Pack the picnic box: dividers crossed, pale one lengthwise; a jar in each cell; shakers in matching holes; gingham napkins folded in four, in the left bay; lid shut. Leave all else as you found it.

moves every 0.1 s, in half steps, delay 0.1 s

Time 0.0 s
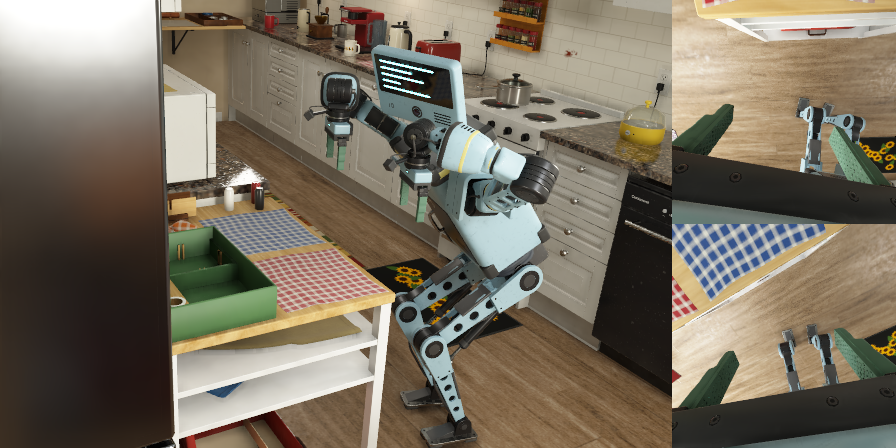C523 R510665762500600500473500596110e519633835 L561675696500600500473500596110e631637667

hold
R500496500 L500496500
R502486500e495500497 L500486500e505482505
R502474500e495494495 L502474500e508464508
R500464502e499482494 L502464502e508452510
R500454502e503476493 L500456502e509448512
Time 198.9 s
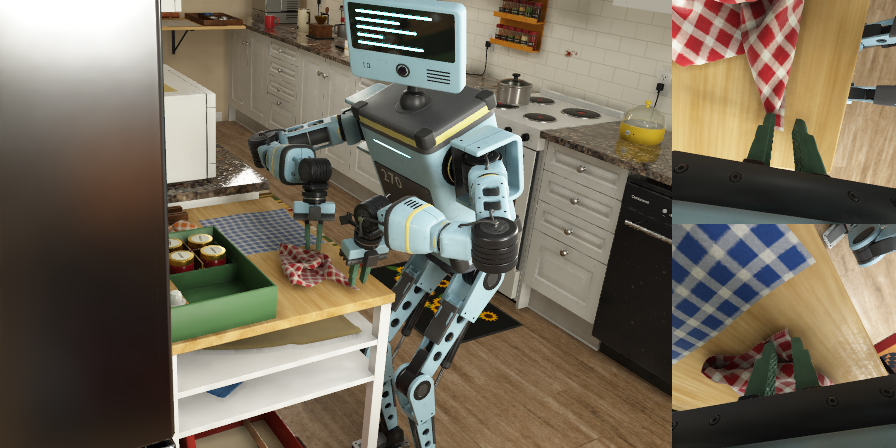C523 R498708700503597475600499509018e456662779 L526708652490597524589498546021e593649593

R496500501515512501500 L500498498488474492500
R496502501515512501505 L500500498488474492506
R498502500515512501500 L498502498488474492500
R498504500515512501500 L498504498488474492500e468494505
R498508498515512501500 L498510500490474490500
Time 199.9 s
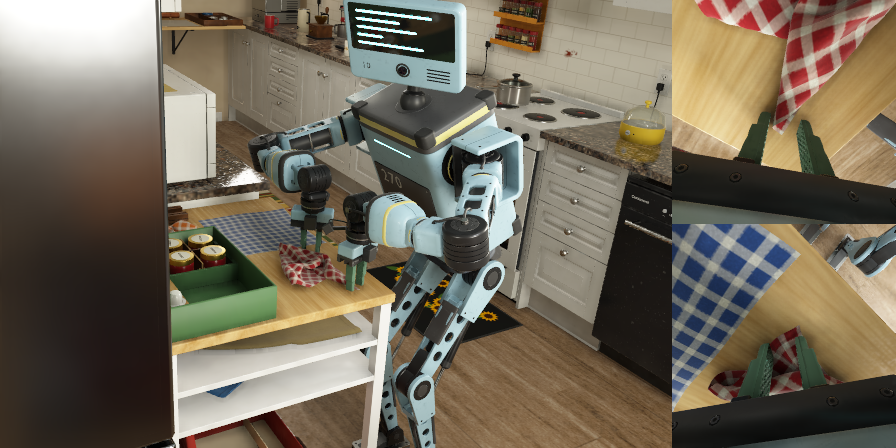C523 R496711700500600500599500488027e458661767 L525711652500600501557499582032e578650596

hold
L500504498500500500503
L500504498502500500503
hold
hold
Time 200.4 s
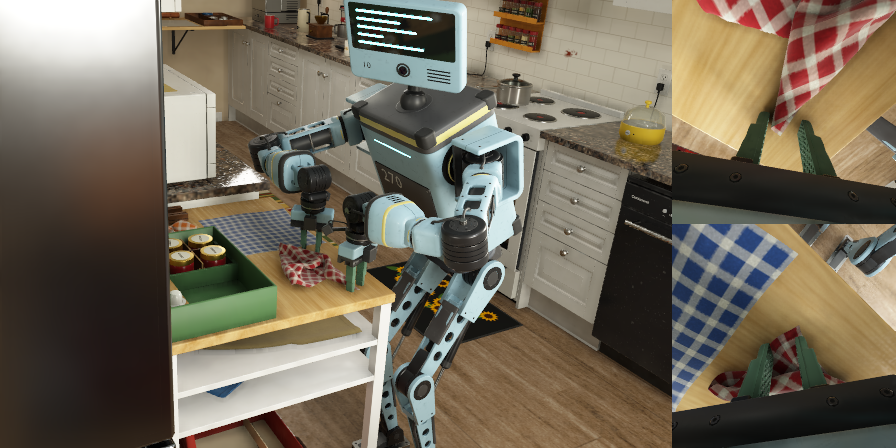C523 R496711700500600501599500487027e458661766 L525712652500600501556499583034e578651596

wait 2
R500508500
R500506500
hold
R500504500502500500496 L497504497500500500495
hold
L500504500
R498506500
R498506500500500500496 L500504500500500500495
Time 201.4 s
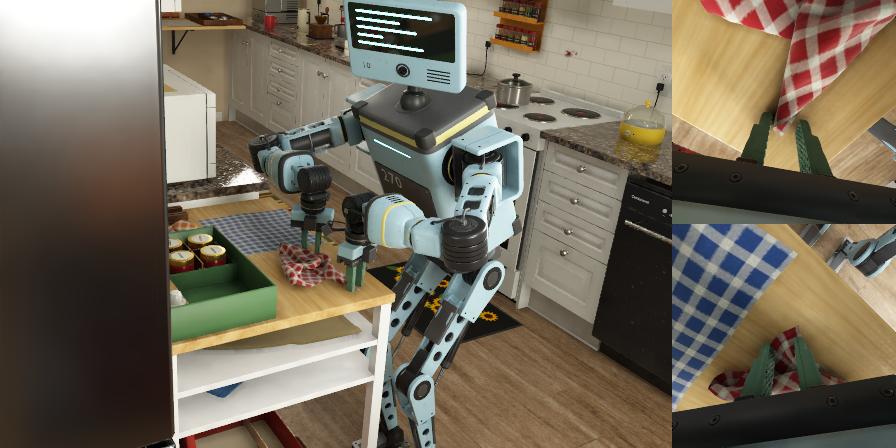C523 R496711700501600502599500487023e458661766 L525712652500600500556500583029e578651596

hold
R500504500
L502506502
R500504500500500500496 L502506502502502498495
hold
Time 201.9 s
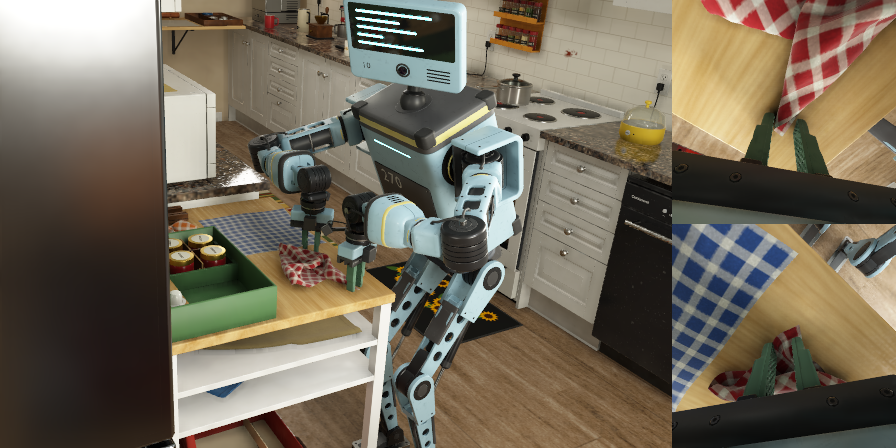C523 R496711699500600502599500486016e458661766 L525712651500600500556500583019e578651596

R500506500 L500504500502500500500
hold
R500504500500498500496 L500504500500500500495
hold
R500506500500500500497
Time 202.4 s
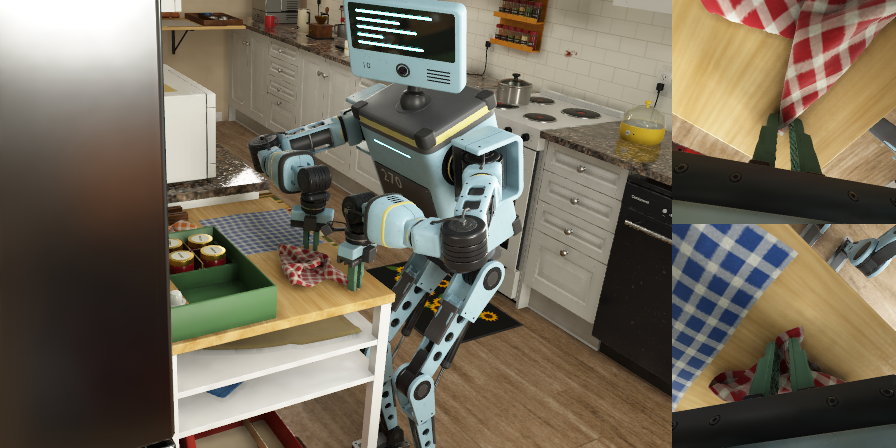C523 R496711699500600502599500487012e458661766 L525712651500600500556500583014e578651596

hold
R500504500500500500497 L500506502502500500495
hold
R500504502500500500506 L500504502
R500506502
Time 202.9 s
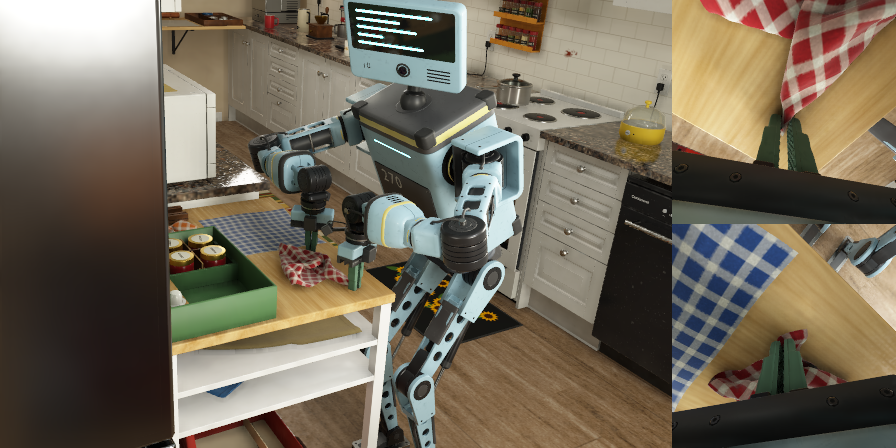C523 R496711699500600502599500487003e458661766 L525712651500600500555500583009e578651596

hold
R498504500
hold
hold
R500506500500500500497
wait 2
R498504502500500500507
